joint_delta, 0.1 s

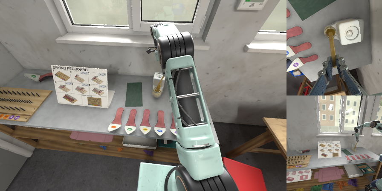R joints -17 54 -12 53 -6 77 106, 665 58 250, -2 -28 -96, 100 -8 0, 13. Torso joints 405. Base. Head 6 49. Camera -2 143 758, 66 7 -75, 10 -99 0

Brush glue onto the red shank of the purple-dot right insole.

R496499498496497505503496 B500500500 E499500
